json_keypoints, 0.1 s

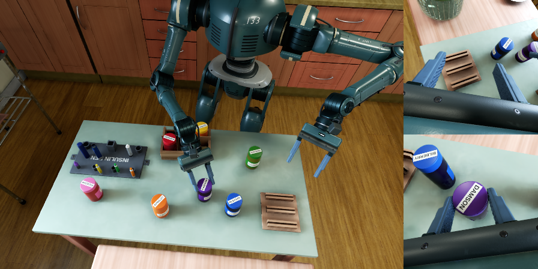R 563 92 89, 47 57 -67, 77 -64 0, 52. L 443 366 230, 75 -14 -64, -18 -98 0, 76. Base. Camera 934 245 909, -55 -24 -80, -42 91 1
{"right": {"points": [506.0, 23.6, 169.4, 535.4, 114.8, 88.8, 590.5, 69.0, 88.9]}, "left": {"points": [352.6, 382.0, 307.6, 434.2, 318.1, 230.2, 451.6, 413.0, 230.3]}, "base": [0.0, 0.0, 0.000]}

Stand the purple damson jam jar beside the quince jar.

{"right": {"points": [505.9, 23.7, 172.3, 539.4, 111.6, 91.8, 586.5, 72.3, 91.9]}, "left": {"points": [352.7, 382.1, 307.5, 434.3, 318.1, 230.1, 451.7, 413.0, 230.2]}, "base": [-0.1, -0.2, 0.000]}
